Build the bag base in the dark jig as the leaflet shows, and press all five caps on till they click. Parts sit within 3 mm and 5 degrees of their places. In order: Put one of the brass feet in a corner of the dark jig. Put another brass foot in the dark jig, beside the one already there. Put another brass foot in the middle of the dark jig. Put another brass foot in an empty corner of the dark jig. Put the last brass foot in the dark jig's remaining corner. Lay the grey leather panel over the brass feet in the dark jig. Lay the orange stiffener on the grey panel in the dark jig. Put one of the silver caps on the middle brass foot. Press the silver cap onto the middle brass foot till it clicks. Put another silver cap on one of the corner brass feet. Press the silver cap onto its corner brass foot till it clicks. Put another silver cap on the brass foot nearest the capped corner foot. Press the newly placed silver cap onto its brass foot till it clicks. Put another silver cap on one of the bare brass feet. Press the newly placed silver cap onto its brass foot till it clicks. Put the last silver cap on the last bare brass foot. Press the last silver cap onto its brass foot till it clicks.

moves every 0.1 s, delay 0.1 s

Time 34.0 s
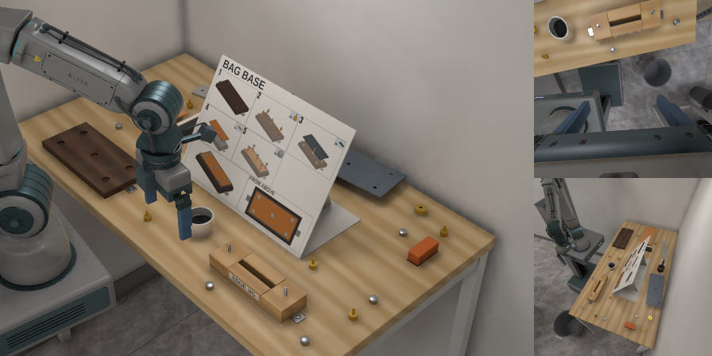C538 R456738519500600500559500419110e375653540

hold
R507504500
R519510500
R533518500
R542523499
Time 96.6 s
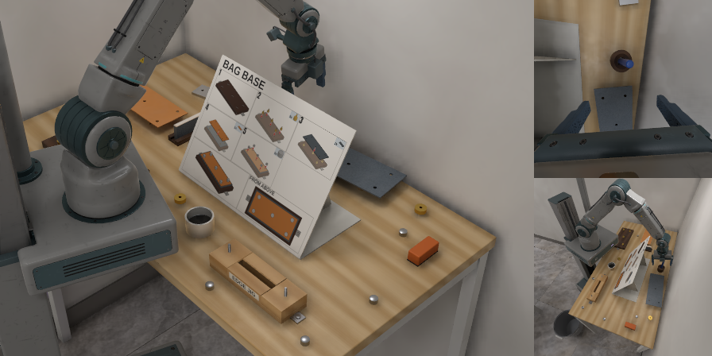C538 R525765657510598515561482578110e467651605

R535521462503502497500
R532526465503502497500
R529530469502502498500
R521531478
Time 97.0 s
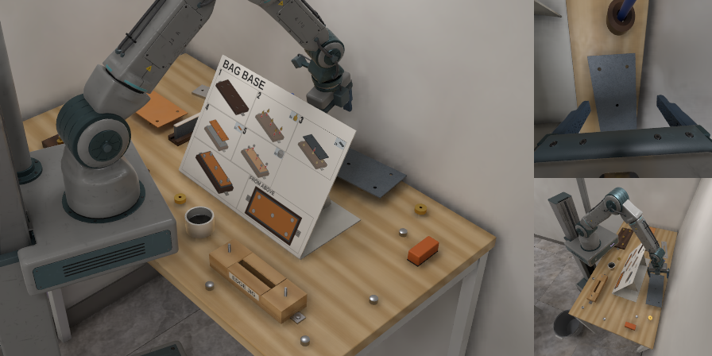C538 R540773641514597519562476575110e479655596

R513531486501501499500
R506527493
R501521496
R500511500
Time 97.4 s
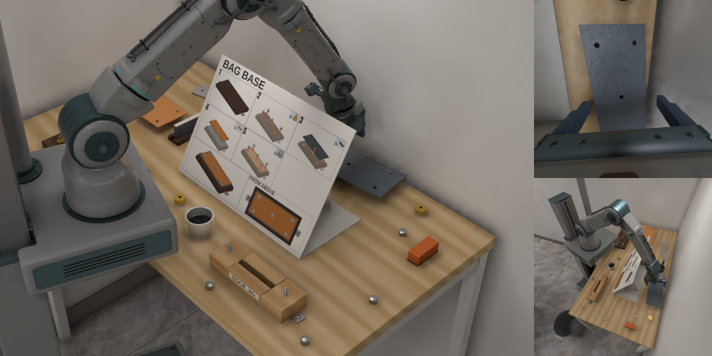C538 R547786634516597520563475574110e488663593

R499504501
hold
hold
R502506499
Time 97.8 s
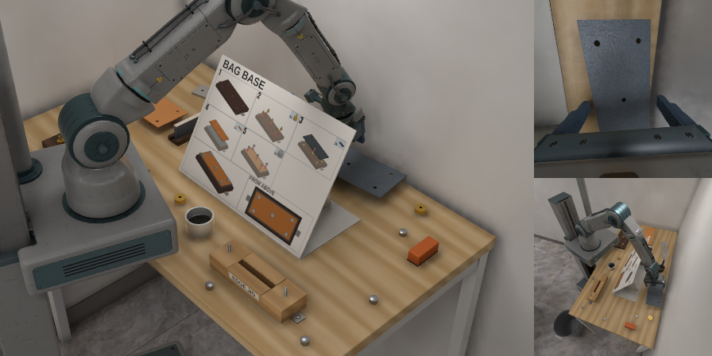C538 R546789634516597520563474574110e489665593

R505512498e505509505
R506517500e507513507
R505517504e507514507
R503513504499500500500e505512505
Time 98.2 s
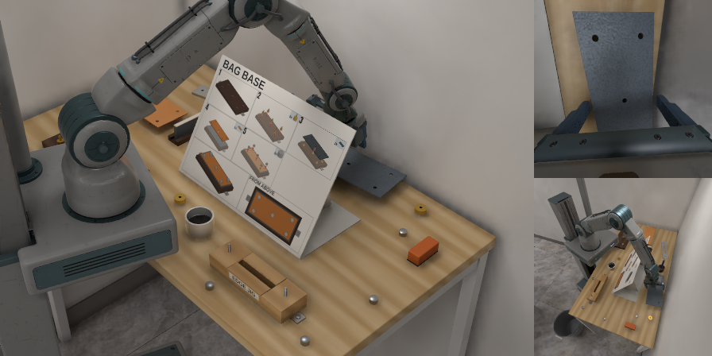C538 R548793634516597520563475574110e491668595

R503506503e502508506
R502502502497500502500e499506509
R500502500495500505500
R500501500493500506500
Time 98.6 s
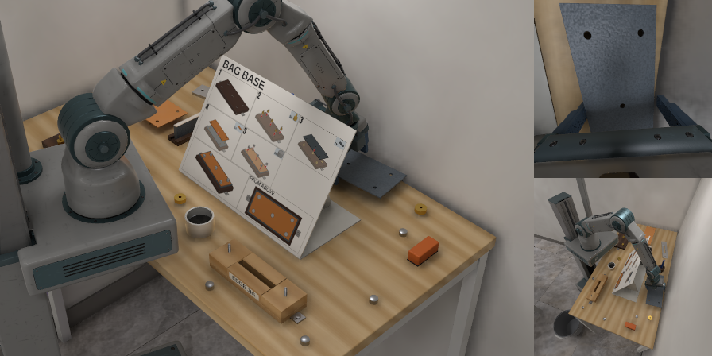C538 R549797636515597518563477574110e492672598

R500500499492500506500
R499499500495500504500
hold
hold
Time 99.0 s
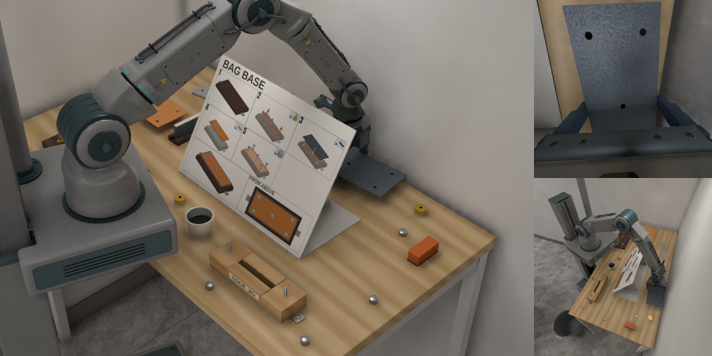C538 R549797636507599509564489576110e491675603

R500500499
hold
R500500499499500500495
hold
R500500500500500500500
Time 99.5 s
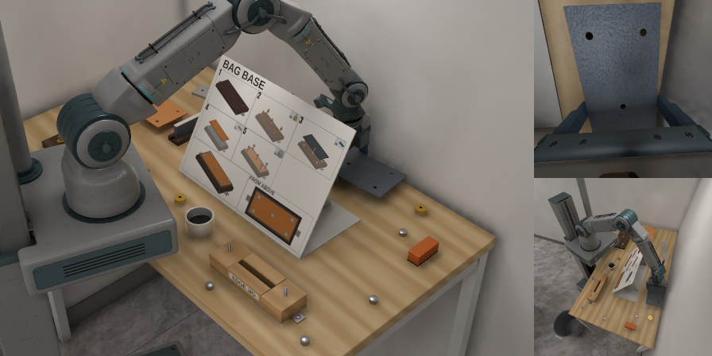C538 R549797635507599508564489576110e491675603

hold
R500496500
R500484500
R500469501
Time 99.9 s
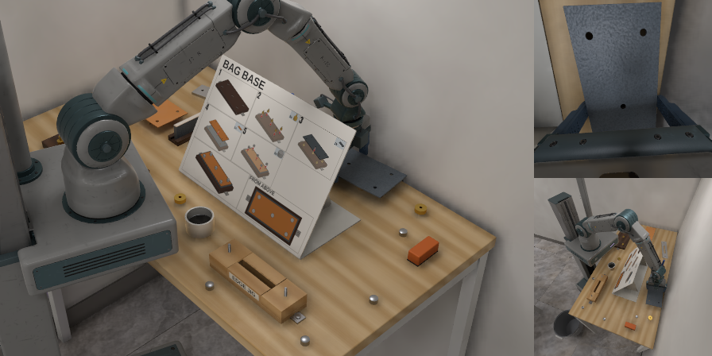C538 R549796635507599508564489576109e491675603

R498454501
R497447502500501500500
R495444502
R492444502
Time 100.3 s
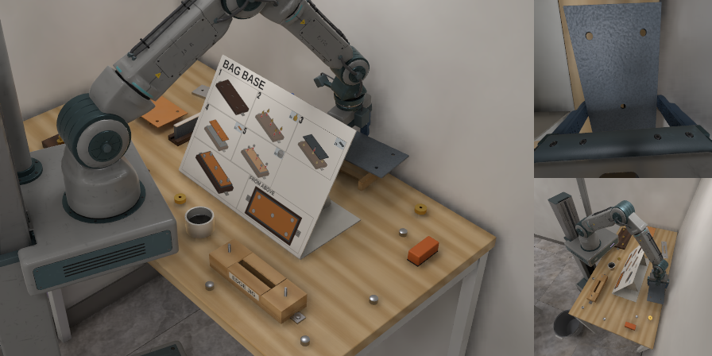C538 R548780636507599508565489575109e485664600

R489444503500501500500e473469494
R485445504e472471494
R481447505500501501500e471472493
R477449506500501501500
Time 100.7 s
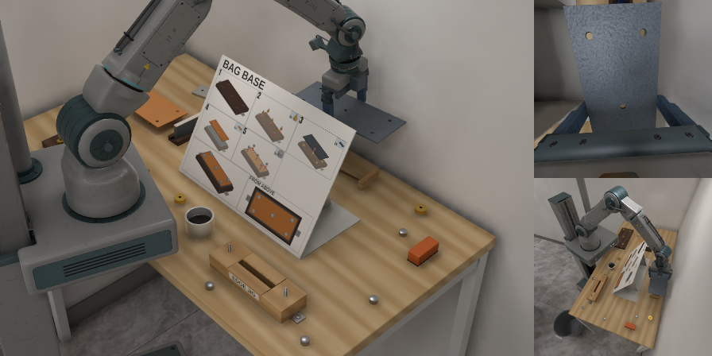C538 R544757637508599508566489574109e474651597

R471452507
R465456508500501500500
R459462508
R455469509
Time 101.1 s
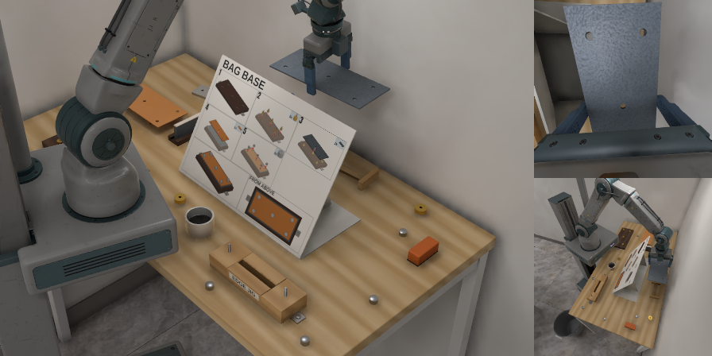C538 R532737640507599508567489574109e461640593

R450476509500501501500
R447482509
R445488508500501500500
R444493507
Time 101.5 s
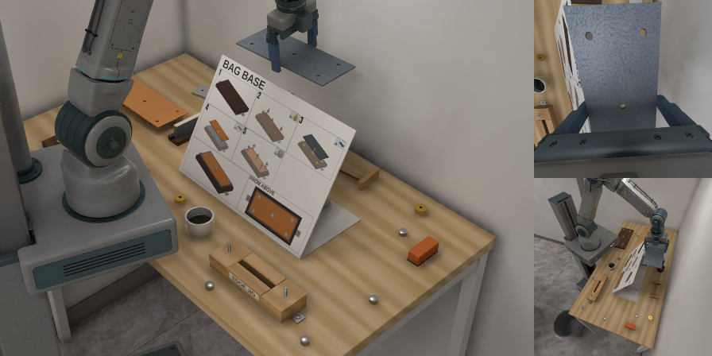C538 R512726643507599508568489573109e446632587

R444496504500501500500
R444499502500501501500
R443504500
R444509500
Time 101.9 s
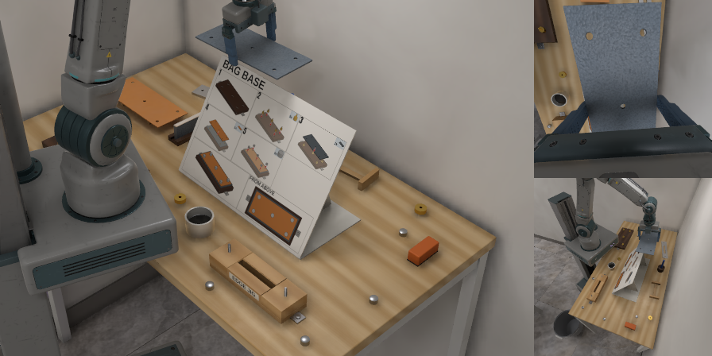C538 R489724645508599508569489572109e434627580

R445514500500501500500
R447518502
R449522507500501501500
R451526511
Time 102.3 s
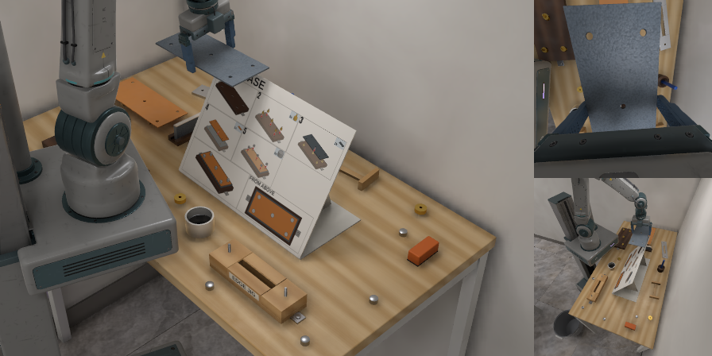C538 R466730645508599508570488571109e426625574

R454530514
R456533515500501500500
R459536515
R460538515
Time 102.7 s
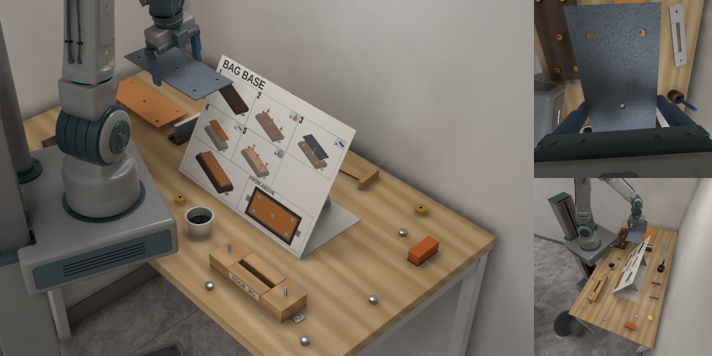C538 R446742650508599508571489570109e426627581

R461539513
R462540513e491515540
R463540512501501501500
R463541512
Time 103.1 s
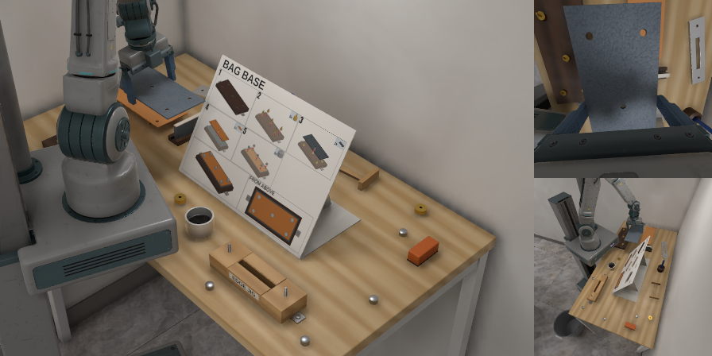C538 R430759656508599508571489570109e425631597

R464541511500501500500
R465541510
R467539509
R472534507
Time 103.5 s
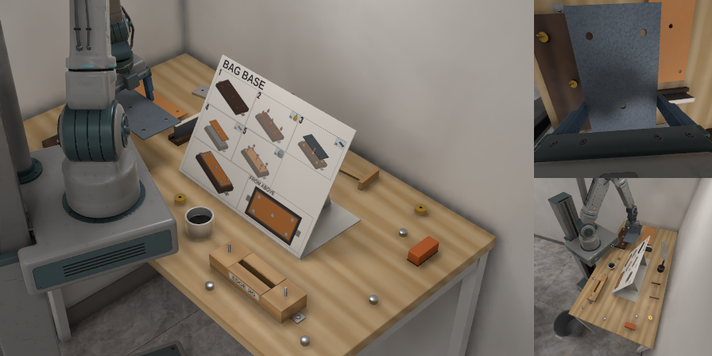C538 R415776661508599507572489569109e416641614

R479525505
R486516503
R494508501
hold
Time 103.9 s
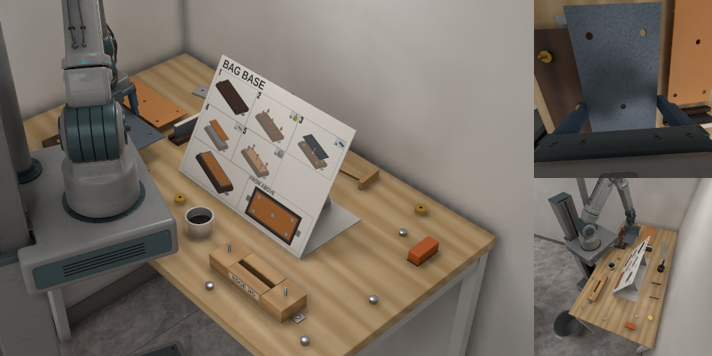C538 R405787663508599508572489569109e407649624

hold
R500499500
hold
hold
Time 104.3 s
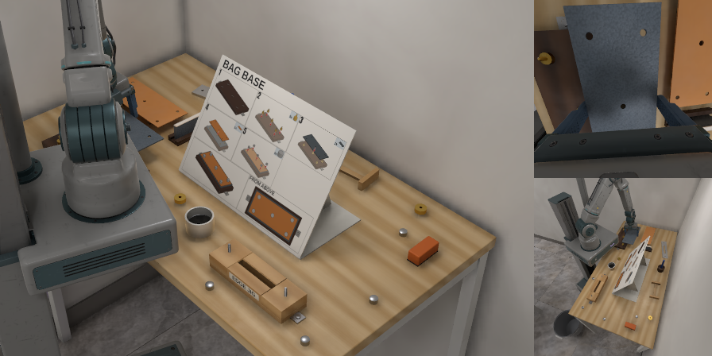C538 R405788664508599508572489569109e407649624

R499499500
hold
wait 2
R491499484500501500500
R481500469
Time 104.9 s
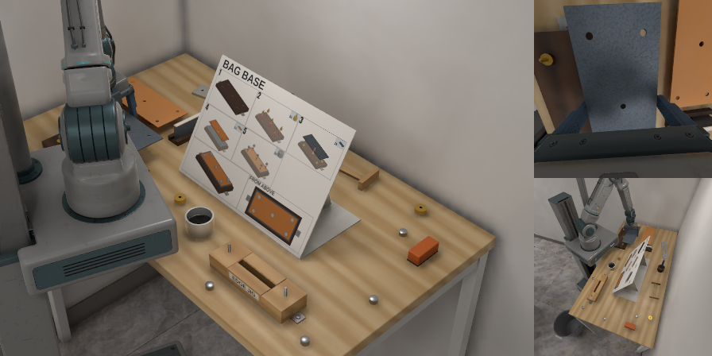C538 R405788664508599508572489569109e406649624

R476502461
R477505464
R484507474
R491507485
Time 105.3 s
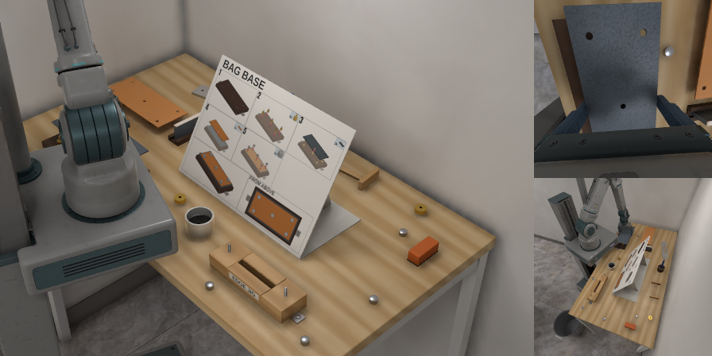C538 R396789650508599508573489568109e396647619

R498507494
R500508498
R500509500
R500510500
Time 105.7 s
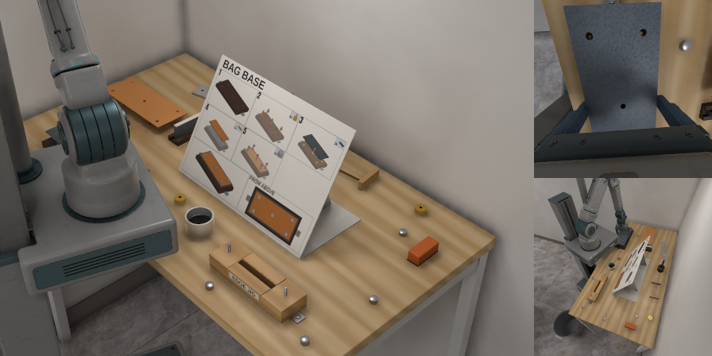C538 R394792646508599508572489568109e392649619

R500507500
hold
hold
hold
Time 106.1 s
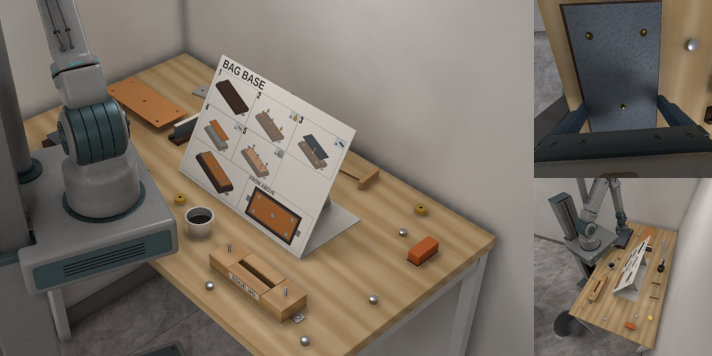C538 R394795646508599507572489568109e391651621

R500500500500500500510
hold
R500499500502500498500
R500497499504500496500
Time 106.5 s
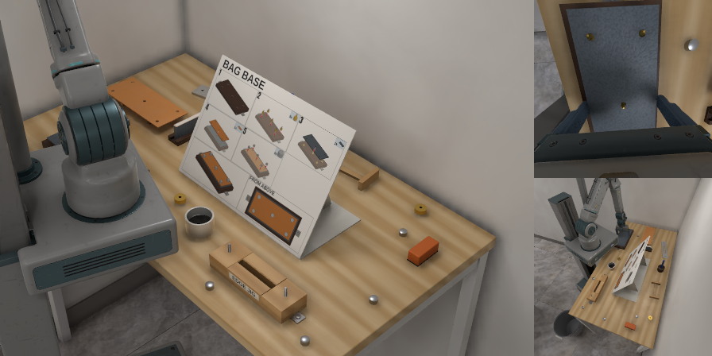C538 R394795646508599507573490568110e391651621

R499494499505500495500
R498491498504500495500
R496485497503500497500
R496478496
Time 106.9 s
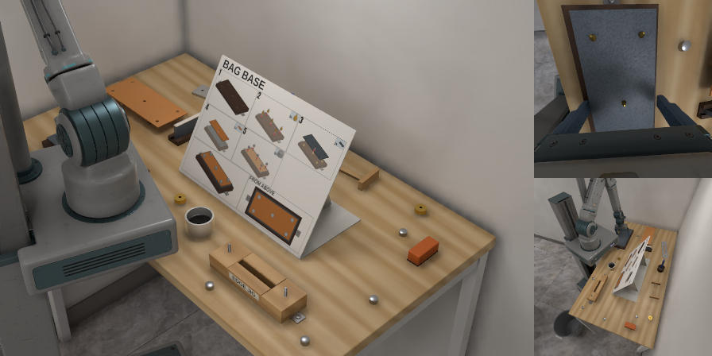C538 R394793646513598513572481567110e381651615

R498474499
R501474505
R504478514499500501500
R508482523498500502500
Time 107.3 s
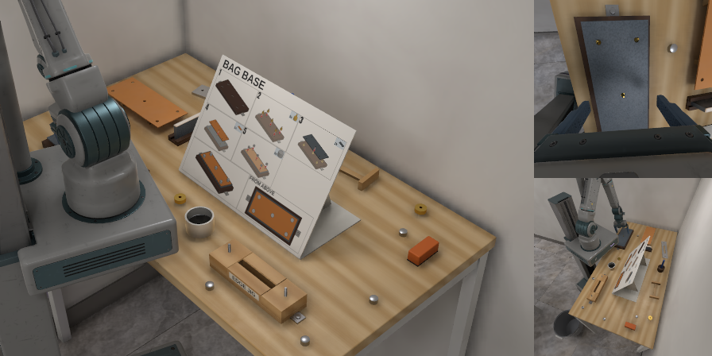C538 R393783646514598514571480567110e385643607

R513487532498500502500
R517492540497500503500
R519497545497500503500
R522501548497500504500
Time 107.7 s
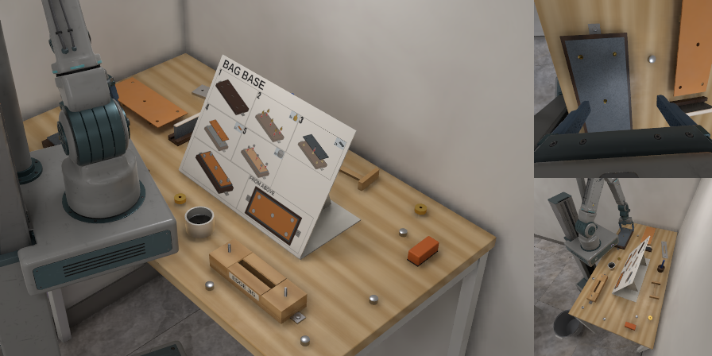C538 R397777658511599511572484568110e398641612

R521503547497500504500
R521504547497500503500e525520528
R520506547497500503500e521523528
R520508546497500503500e522526528
